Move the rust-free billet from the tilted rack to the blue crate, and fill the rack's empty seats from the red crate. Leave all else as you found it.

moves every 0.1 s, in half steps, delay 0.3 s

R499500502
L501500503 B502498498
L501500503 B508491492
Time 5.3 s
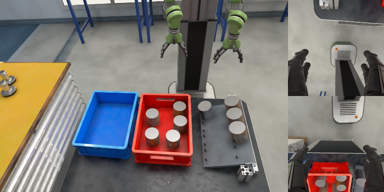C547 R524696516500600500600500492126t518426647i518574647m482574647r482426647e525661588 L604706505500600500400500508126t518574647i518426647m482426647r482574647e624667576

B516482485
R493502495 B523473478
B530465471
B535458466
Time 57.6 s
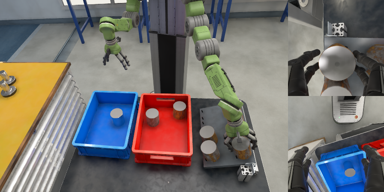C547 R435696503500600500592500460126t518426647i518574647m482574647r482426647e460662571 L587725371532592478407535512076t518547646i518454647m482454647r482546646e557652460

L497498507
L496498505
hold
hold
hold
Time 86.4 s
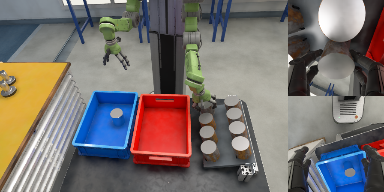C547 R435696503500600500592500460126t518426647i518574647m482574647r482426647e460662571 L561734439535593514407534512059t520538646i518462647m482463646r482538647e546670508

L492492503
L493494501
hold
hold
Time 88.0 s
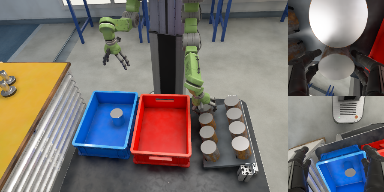C547 R435697503500600500592500460126t518426647i518574647m482574647r482426647e460662570 L561738438536593512407534512073t520545646i518456647m482456647r482545647e546671507

L501500503r500499500
hold
L497488503
L490470504
L485450505
L481432505
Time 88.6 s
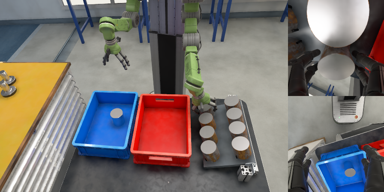C547 R435696503500600500592500460126t518426647i518574647m482574647r482426647e460662570 L561738439535593513407534512074t518545646i518455647m482455647r482545647e546671507

L483414504
L492402503
L497408503
L501428503
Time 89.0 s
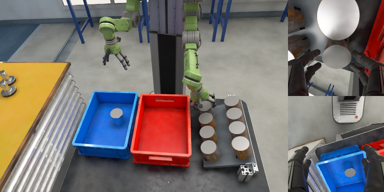C547 R435696503500600500592500460126t518426647i518574647m482574647r482426647e460662570 L558726439535593512407534512074t518545646i518455647m482455647r482545647e546665508

L502454501e499478493
Le500494496
hold
L501498503
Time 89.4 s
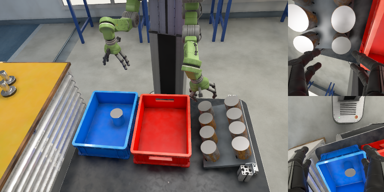C547 R435696503500600500592500460126t518426647i518574647m482574647r482426647e460662570 L557709440535593512407534512074t518545646i518455647m482455647r482545647e546658508

hold
hold
hold
hold
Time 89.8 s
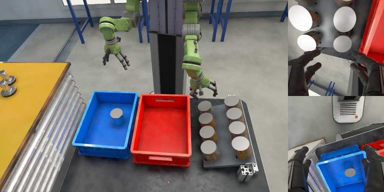C547 R435696503500600500592500460126t518426647i518574647m482574647r482426647e460662570 L557707439535593513407534512074t518545646i518455647m482455647r482545647e546658508

L499500502
hold
hold
hold
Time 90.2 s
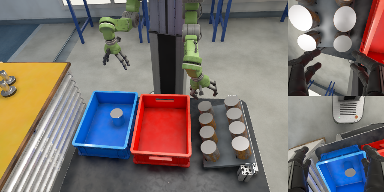C547 R435696503500600500592500460126t518426647i518574647m482574647r482426647e460662570 L557707440535593513407534512074t518545646i518455647m482455647r482545647e546658508

hold
hold
hold
hold
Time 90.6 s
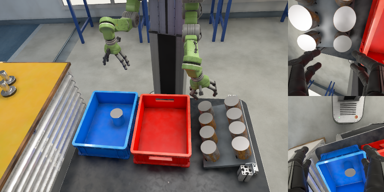C547 R435696503500600500592500460126t518426647i518574647m482574647r482426647e460662570 L557708440535593513407534512074t518545646i518455647m482455647r482545647e546658508

done
